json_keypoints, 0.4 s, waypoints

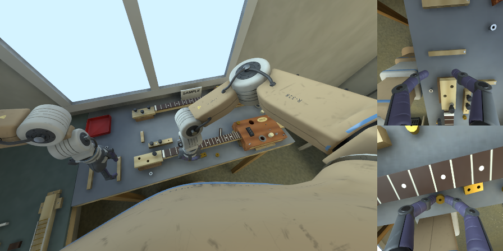R 274 -71 24, 1 0 -100, -25 -97 0, 13, tips 0 -15 145, 0 15 146. L 296 251 101, 0 0 -100, 100 0 0, 47, tips 0 32 146, 0 -32 146. Base. Head -14 57. Camera 84 -16 646, 52 -13 -84, -25 -97 0
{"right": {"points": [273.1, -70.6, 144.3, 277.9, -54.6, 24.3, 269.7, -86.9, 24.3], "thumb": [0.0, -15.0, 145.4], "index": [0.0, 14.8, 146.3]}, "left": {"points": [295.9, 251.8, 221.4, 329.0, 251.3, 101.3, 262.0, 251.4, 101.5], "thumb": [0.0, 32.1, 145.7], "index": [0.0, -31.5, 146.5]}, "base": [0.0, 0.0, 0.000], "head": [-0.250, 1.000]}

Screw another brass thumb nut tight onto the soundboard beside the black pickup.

{"right": {"points": [273.1, -82.5, 209.7, 274.5, -72.5, 89.7, 271.3, -92.2, 89.7], "thumb": [0.0, -5.2, 141.3], "index": [0.0, -0.8, 139.7]}, "left": {"points": [295.5, 250.8, 221.6, 329.1, 251.3, 101.7, 262.2, 251.0, 101.6], "thumb": [0.0, 32.5, 145.4], "index": [0.0, -32.3, 146.4]}, "base": [0.5, -0.4, 0.000], "head": [-0.249, 1.000]}
